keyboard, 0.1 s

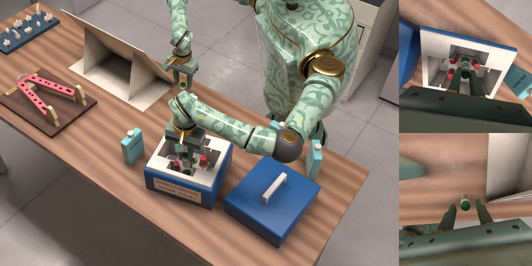R -61 1156 1265, 0 100 0, -88 0 48, 44. L -40 1066 842, 0 100 0, -93 0 38, 19. Base. Camera 1215, 0 75 66, 100 0 0

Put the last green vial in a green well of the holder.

R> f1 w1 x29 L> f10 x5
